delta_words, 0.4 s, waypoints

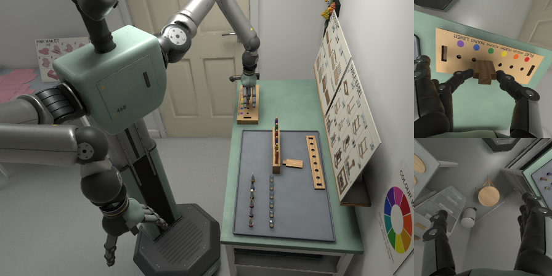R -264 691 361, 0 100 0, 72 0 70, 126, tips 0 -75 145, 23 74 147, 0 74 147, -23 74 147. L 92 991 1298, -8 99 14, -4 -14 99, 36, tips 0 31 145, 23 -91 138, 0 -23 146, -23 -88 140. Base. Camera 1114, -9 70 71, 99 12 0

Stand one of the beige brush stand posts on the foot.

R left 1 L right 6 away 47 tipaway 5 cw 30 tipleft 6 close 15t500490498i500507504m500515495r500510505 B500500500
